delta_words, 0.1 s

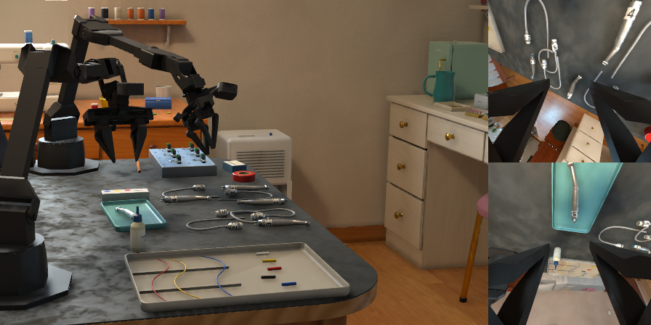R -250 355 1713, 22 87 -43, 85 4 52, 50. L -74 360 1863, 36 87 -34, -31 46 83, 50. Camera 1258, 0 21 98, 100 -1 0

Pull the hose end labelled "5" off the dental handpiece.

R tipaway 0 L left 1 up 4 away 6 tipaway 0
